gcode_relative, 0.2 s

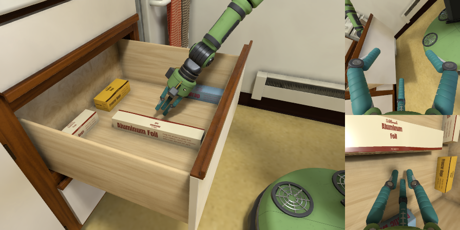R 433 -520 46, 57 -11 -82, 80 -14 58, 23. L 342 53 155, -48 -80 -36, -73 59 -35, 102. Camera 629 80 547, -28 -71 -64, -92 38 -3

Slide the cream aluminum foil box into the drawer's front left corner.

T1 G91 G1 X0.6 Y0.4 Z0.1 A0.2 B-0.3 C0.8 S23.1
